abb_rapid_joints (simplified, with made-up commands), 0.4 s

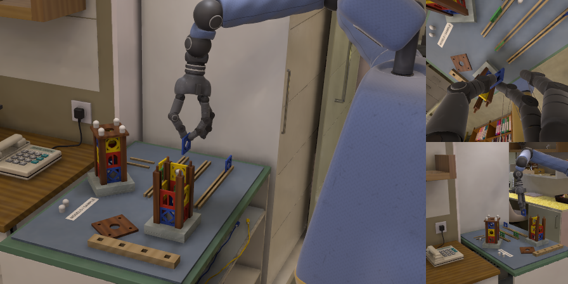R joints 117 43 -112 111 -70 23 -77, 715 -176 252, -4 20 -98, -55 -82 -15, 22, tips 0 -12 176, 15 57 178, -15 8 177. Torso joints 650. Base. Camera -287 1128 930, 53 -75 -39, -81 -58 4
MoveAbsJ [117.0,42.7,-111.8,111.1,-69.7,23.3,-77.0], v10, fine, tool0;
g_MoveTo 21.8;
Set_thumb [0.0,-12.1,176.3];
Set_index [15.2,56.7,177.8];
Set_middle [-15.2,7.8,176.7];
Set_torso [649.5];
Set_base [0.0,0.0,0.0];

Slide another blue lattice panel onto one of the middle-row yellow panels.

MoveAbsJ [119.8,39.7,-105.7,120.2,-69.5,25.9,-63.0], v300, fine, tool0;
g_MoveTo 7.3;
Set_thumb [0.0,-8.8,175.1];
Set_index [15.2,56.9,177.7];
Set_middle [-15.2,4.3,174.9];
